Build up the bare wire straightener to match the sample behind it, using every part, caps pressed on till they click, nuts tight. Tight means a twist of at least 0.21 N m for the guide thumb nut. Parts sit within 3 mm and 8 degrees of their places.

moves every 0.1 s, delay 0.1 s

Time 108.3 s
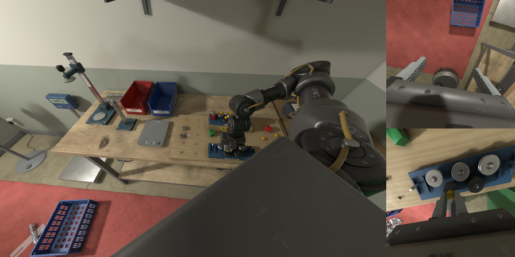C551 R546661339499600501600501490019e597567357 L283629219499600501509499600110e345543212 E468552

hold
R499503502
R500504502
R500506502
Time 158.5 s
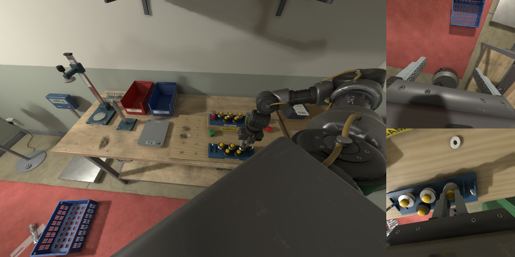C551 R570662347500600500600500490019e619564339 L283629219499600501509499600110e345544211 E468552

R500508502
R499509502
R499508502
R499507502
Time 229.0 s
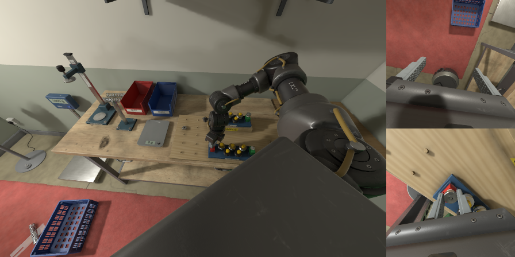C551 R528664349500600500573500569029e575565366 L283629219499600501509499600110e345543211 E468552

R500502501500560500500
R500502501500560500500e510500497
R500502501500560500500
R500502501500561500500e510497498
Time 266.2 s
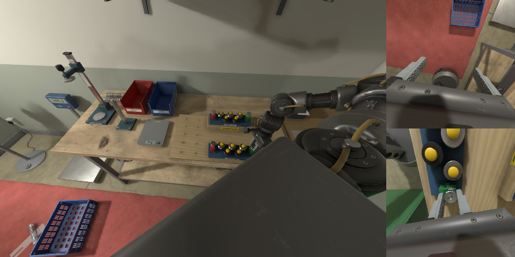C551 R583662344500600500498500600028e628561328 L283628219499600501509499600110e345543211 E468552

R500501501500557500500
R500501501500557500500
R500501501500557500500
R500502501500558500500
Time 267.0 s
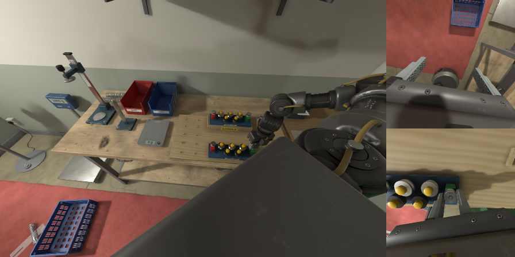C551 R583663344500600500600500507028e627561329 L283629219499600501509499600110e345543211 E468552

R500501501500557500500
R500501501500557500500
R500501501500557500500
R500502501500557500500
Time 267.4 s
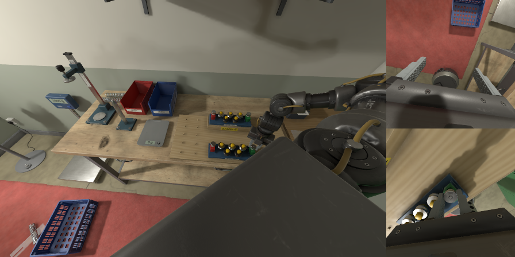C551 R583663344500600500571500430028e627561329 L283629219499600501509499600110e345543211 E468552

R500502501500557500500e512499480
R500502501500556500500
R500502501500556500500
R500502501500550500500
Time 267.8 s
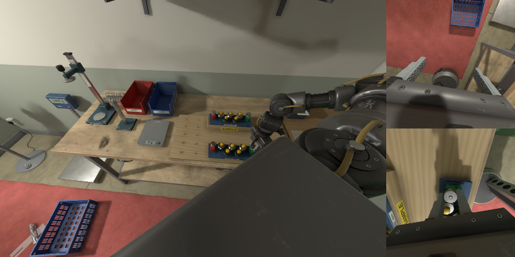C551 R583663344500600500513500401028e627561329 L283629219499600501509499600110e345543211 E468552

R500501501500542500500
R500501501500532500500
R500501501500526500500
R499501501500522500500
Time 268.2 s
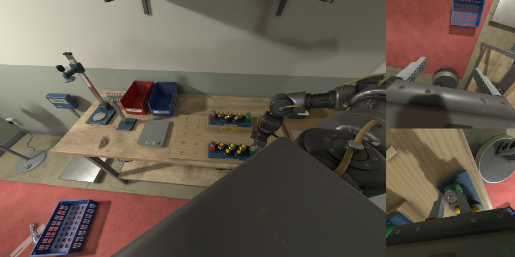C551 R583663344500600500453500412028e627561329 L283629219499600501509499600110e345543211 E468552

R499502501500520500500
R499502501500516500500
R499501501500500500500
hold
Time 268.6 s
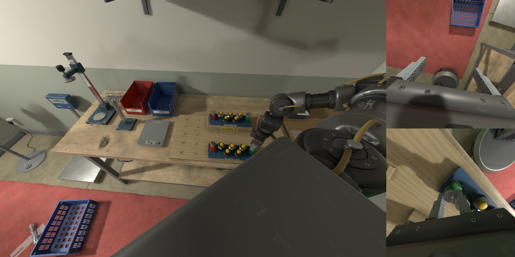C551 R583663344500600500435500424028e627561329 L283629219499600501509499600110e345543211 E468552

hold
hold
hold
R499501501500499500513
hold
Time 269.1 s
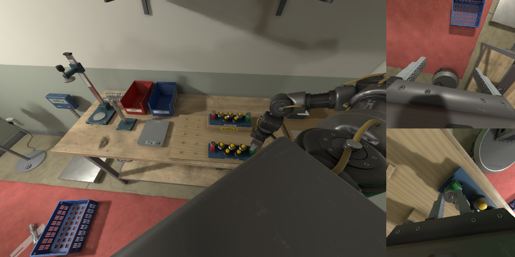C551 R583663344500600500438500421028e627561329 L283629219499600501509499600110e345543211 E468552

hold
hold
hold
R499494502
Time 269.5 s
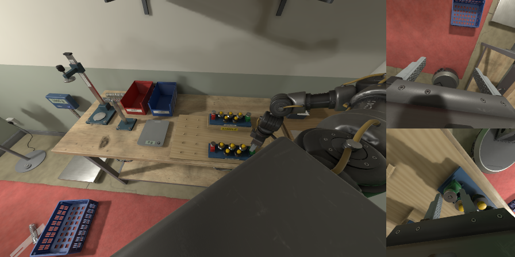C551 R583663344500600500439500421041e627561329 L283629219499600501509499600110e345543211 E468552

R499483503
R497471509500491500500
R496465517500478500509
R493464526500468499500
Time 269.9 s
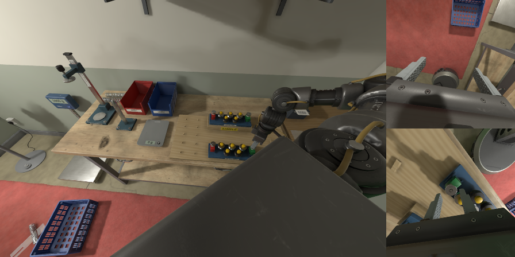C551 R582655346500600500444500417041e628560327 L283629219498600501509499600110e345543211 E468552

R491467533499465499500
R491473534499468499500
R493479529499475500500
R496487519500484500500
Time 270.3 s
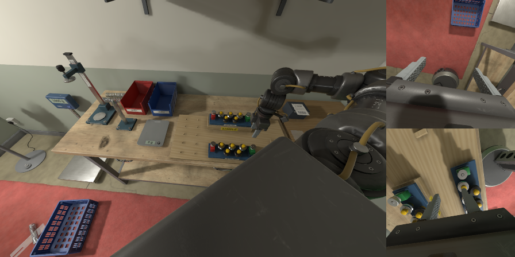C551 R579641358500600500488500401050e625558332 L283629219499600501509499600110e345543211 E468552

R498494508
hold
hold
R499502502500500500500
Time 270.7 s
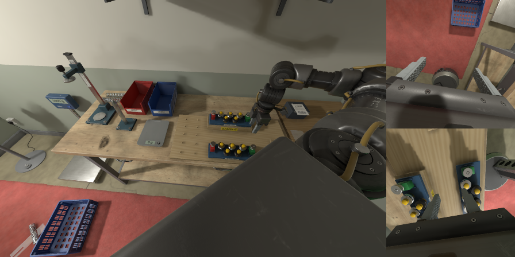C551 R579639360500600500494500400050e624558333 L283629219499600501509499600110e345543212 E468552

hold
hold
hold
hold
hold
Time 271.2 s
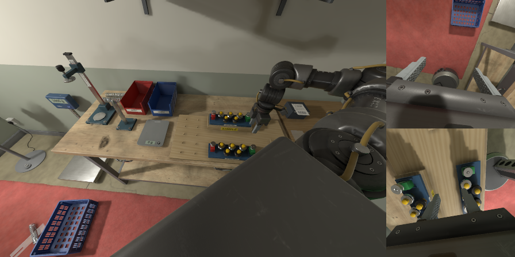C551 R579639360500600500494500400050e624558333 L283629219499600501509499600110e345543211 E468552

hold
hold
hold
hold
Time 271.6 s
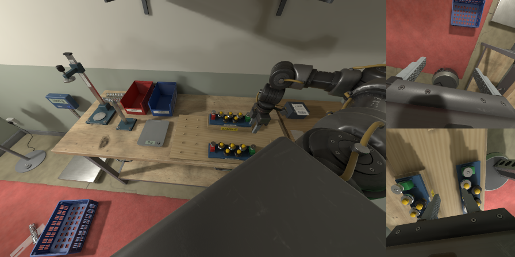C551 R579639360500600500494500400050e625558333 L283629219499600501509499600110e345543211 E468552

hold
hold
hold
hold
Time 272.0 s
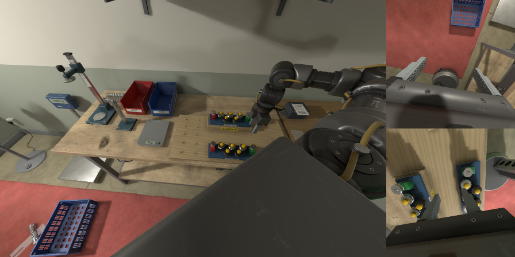C551 R579639360500600500494500400050e624558333 L283629219499600501509499600110e345543211 E468552

done
